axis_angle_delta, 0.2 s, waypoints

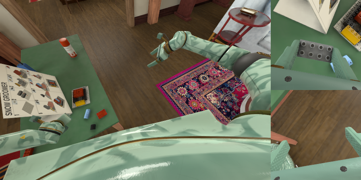R 567 -235 224, 30 57 -76, 89 -46 0, 110. L 315 368 121, 47 35 -81, 60 -80 -1, 62. Base. Camera 113 -15 686, 47 -11 -88, -23 -97 0

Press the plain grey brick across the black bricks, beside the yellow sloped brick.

right position: 0.0 0.0 0.0
left position: 4.8 -2.8 1.0; rotation: -0.02 -0.02 -1.00 8.9; gripper: 5.2
